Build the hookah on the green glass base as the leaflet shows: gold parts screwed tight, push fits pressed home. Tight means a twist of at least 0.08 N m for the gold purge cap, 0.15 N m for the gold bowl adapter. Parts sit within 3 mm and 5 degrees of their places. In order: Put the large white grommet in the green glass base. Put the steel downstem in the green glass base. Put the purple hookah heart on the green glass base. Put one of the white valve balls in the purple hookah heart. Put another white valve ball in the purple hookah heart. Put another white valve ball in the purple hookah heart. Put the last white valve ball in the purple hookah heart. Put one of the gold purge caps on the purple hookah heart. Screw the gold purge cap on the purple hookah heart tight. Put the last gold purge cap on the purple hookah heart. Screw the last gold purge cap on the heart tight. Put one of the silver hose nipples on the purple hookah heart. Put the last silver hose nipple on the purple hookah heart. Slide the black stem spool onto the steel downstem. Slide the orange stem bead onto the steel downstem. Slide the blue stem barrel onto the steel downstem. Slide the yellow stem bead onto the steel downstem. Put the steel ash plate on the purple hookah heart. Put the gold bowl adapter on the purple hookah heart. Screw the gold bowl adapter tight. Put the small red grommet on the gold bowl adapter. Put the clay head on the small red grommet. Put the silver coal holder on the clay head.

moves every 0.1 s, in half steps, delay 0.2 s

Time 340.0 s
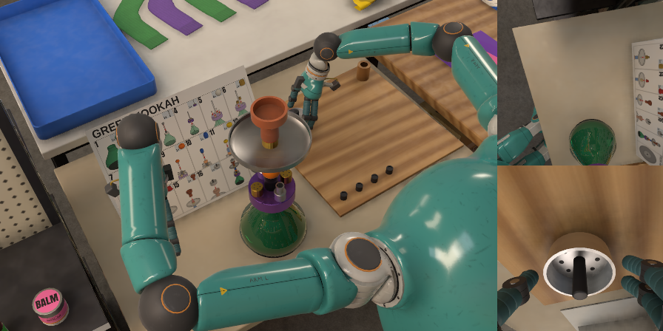C549 R517798547467594490528500404086t500448646i512551647m488551647e608728537 L443740424500600499469501595126t500602626i512400630m488397628e461701355

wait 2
Rt500505500i500495500m500495500
hold
Ri500495500m500495500
Rt500502500i500495500m500495500
Ri500495500m500495500
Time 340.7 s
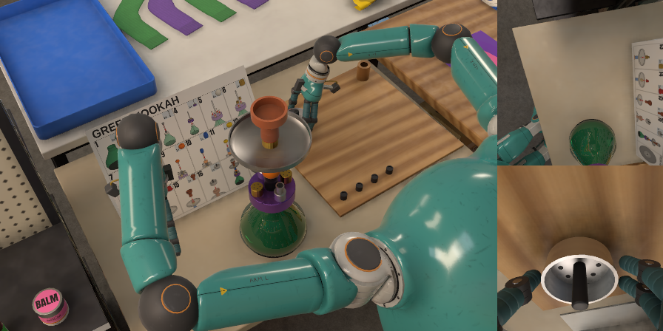C549 R517798546467594490528500404077t500452646i512546647m488546647e608728537 L443740424500600499469501595126t500602626i512400630m488397628e461701355

Rt500502500i500495500m500495500
Rt500503500i500495500m500495500
Rt500504500i500495500m500495500
Rt500504500i500495500m500495500
Rt500502500i500499500m500499500
Rt500507499i500495499m500495499
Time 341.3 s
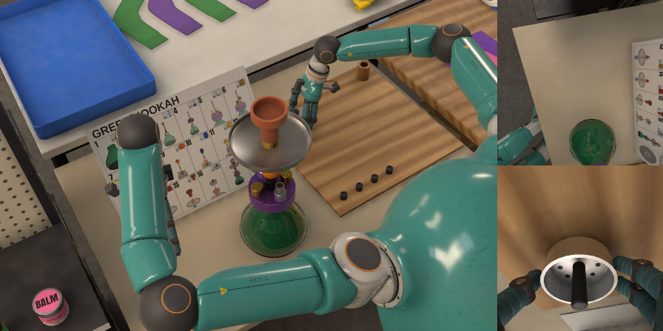C549 R517798546467594490528500404067t500456645i512539647m488539647e608728537 L443740424500600499469501595126t500602626i512400630m488397628e461701355

Rt500513499i500491499m500492499
R500486500t500514499i500490499m500490499
R500458500t500515499i500489499m500489499
R500426496i500488499m500488499
R500402491t500514498e506444499
R497390486
R496388477
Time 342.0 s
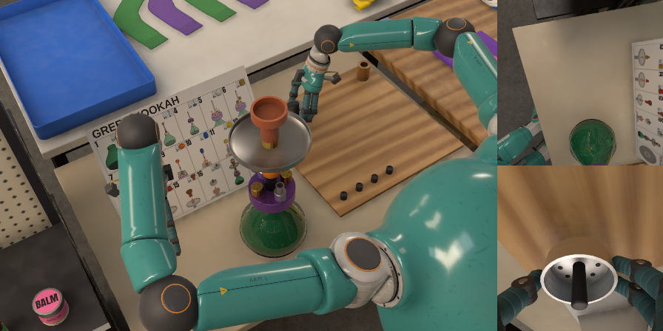C549 R517784546467594491528500404065t500457646i512539647m488539647e609721537 L443740424500600499469501595126t500602626i512400630m488397628e461701355

R496394468
R493392463
R493394458
R491398455
R490400449
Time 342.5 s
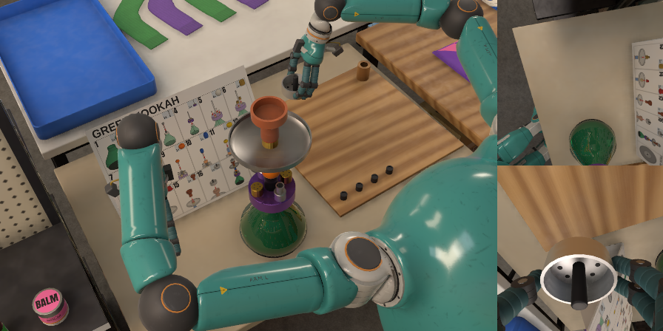C549 R515751536467594491528500404065t500457645i512539647m488538647e609707535 L443740424500600499469501595126t500602626i512400630m488397628e461700355

R490402446
R489404444
R487406441
R487408436e475448471
R488410433e474446466
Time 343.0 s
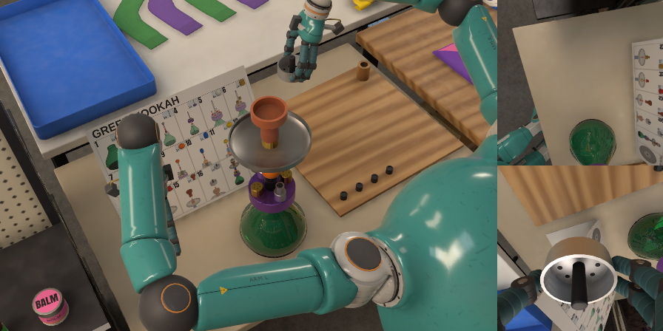C549 R512725521467594491528500404065t500457645i512539647m488538647e603694529 L443740424500600499469501595126t500602626i512400630m488397628e461700355

R489412431
R487416427
R485418424
R483422420
R485428415
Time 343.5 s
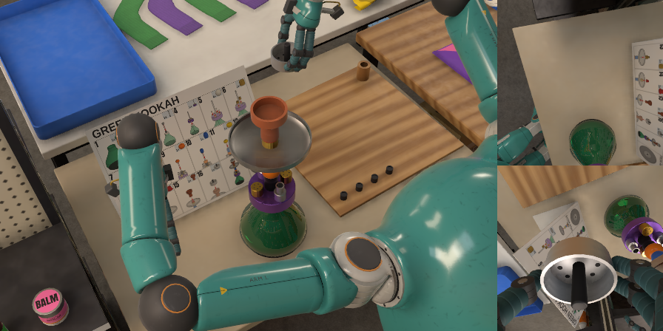C549 R508702501468594491528500404065t500457645i512539647m488538647e594681519 L443740424500600499469501595126t500602626i512400630m488397628e461701355

R483434409
R481444405
R480456399
R479478397
R479500397
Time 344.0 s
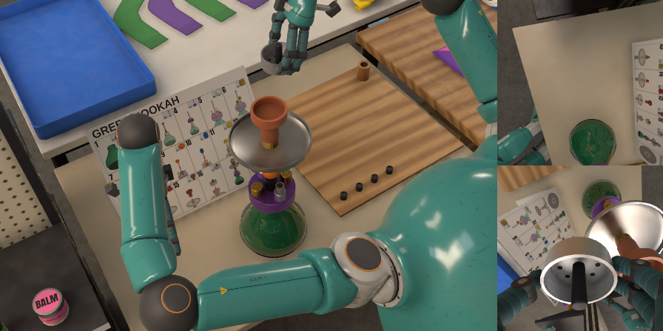C549 R503688478468594491528500404065t500457645i512539647m488538647e584670503 L443740424500600499469501595126t500602626i512400630m488397628e461701355

R484514413
R489520440
R493516467
hold
R499500498498500501500
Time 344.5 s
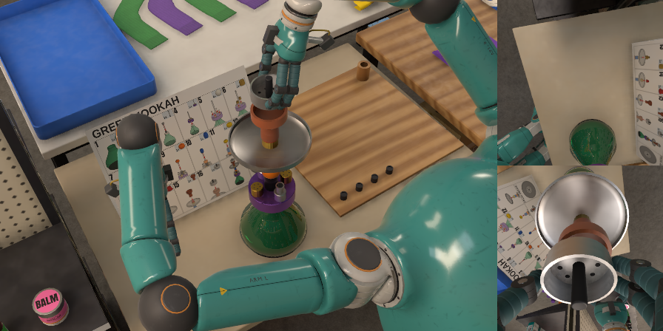C549 R499691458468594491528500404065t500457645i512539647m488538647e578668495 L443740424500600499469501595126t500602626i512400630m488397628e461701355

hold
hold
R502510499
R501518497501500497500
R500522500
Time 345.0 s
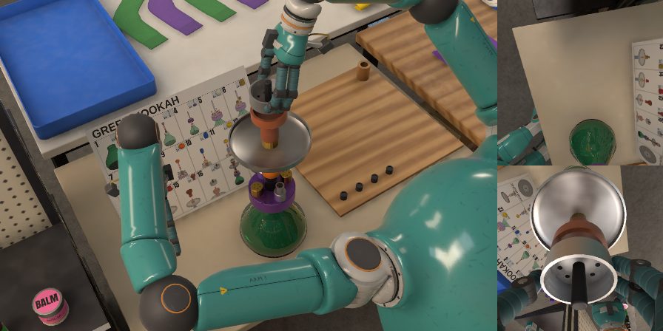C549 R499692457468594490528499404065t500457645i512539647m488538647e578668496 L443740424500600499469501595126t500602626i512400630m488397628e461701355

R500520500
R501512502
hold
hold
hold
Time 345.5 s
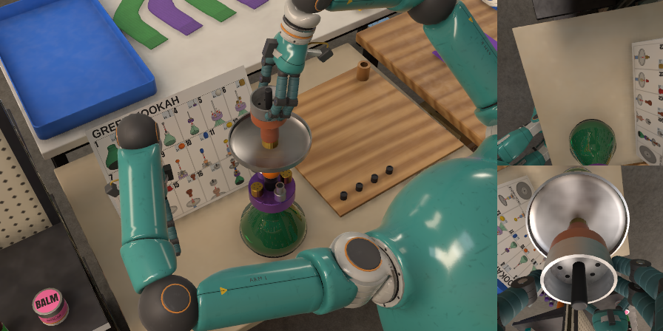C549 R499695457468594490528499404066t500456645i512539647m488538647e577670497 L443740424500600499469501595126t500602626i512400630m488397628e461701355

R499502498t500507499i500494499m500494499
Rt500499500i500499500m500499500
R500502500t500499500i500502500m500502500
Rt500498500i500503500m500503500
Rt500497500i500504500m500504500
Rt500493500i500509500m500509500
Rt500493500i500510500m500510500
Rt500496500
Rt500499500
R500492500
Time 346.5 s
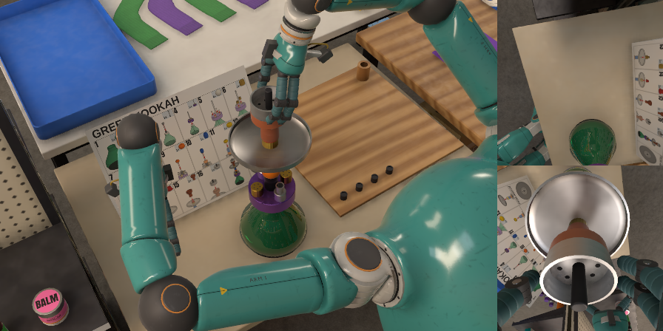C549 R499696457468594490528499404084t500448645i512549647m488549647e577670497 L443740424500600499469501595126t500602626i512400630m488397628e461701355

R500470500
R504454500
R517456506
R535468517
R562484534
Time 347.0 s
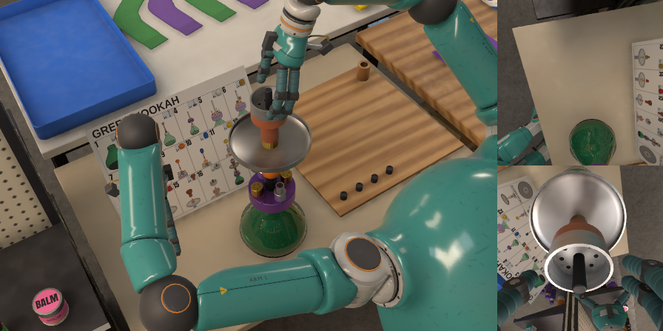C549 R501688458469594490528499404086t500448645i512551647m488551647e578667494 L443740424500600499469501595126t500602626i512400630m488397628e461701355

R587500545e575498566
R597510551e587504570
R598514553
R594514550
R588516547
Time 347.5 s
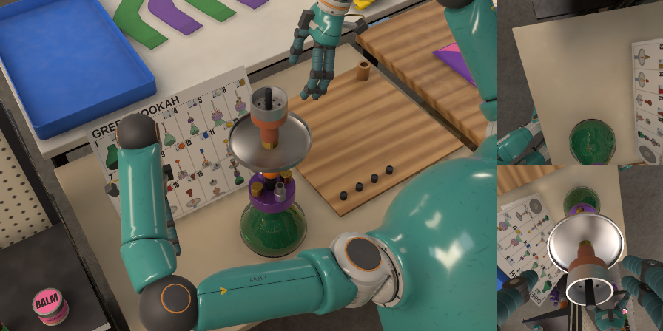C549 R523688469468594491528500404086t500448645i512551647m488551647e598667510 L443740424500600499469501595126t500602626i512400630m488397628e461701355

R569514537
R545510523
R522504511
hold
hold
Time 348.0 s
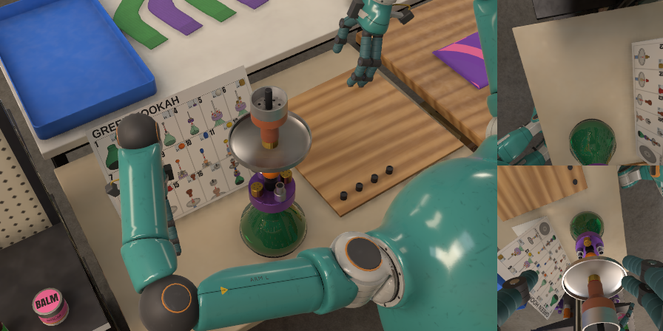C549 R539691478468594491528500404086t500448645i512551647m488551647e613672518 L443740424500600499469501595126t500602626i512400630m488397628e461701355

hold
hold
hold
hold
hold
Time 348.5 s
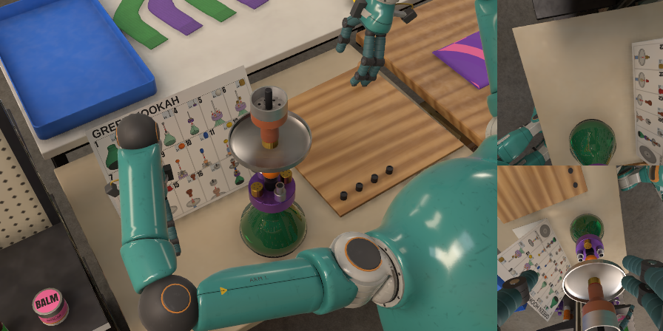C549 R539691478468594491528500404086t500448645i512551647m488551647e613672518 L443740424500600499469501595126t500602626i512400630m488397628e461701355

hold
hold
hold
hold
hold
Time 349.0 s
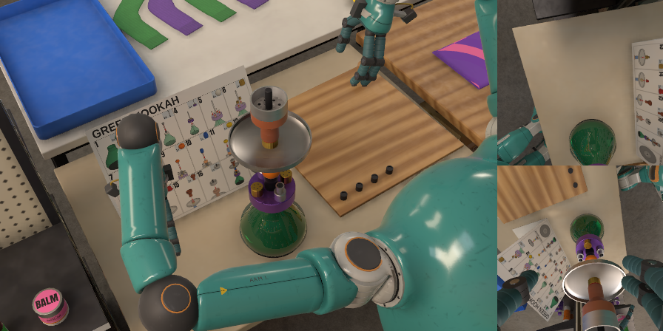C549 R539691478468594491528500404086t500448645i512551647m488551647e613672518 L443740424500600499469501595126t500602626i512400630m488397628e461701355

done
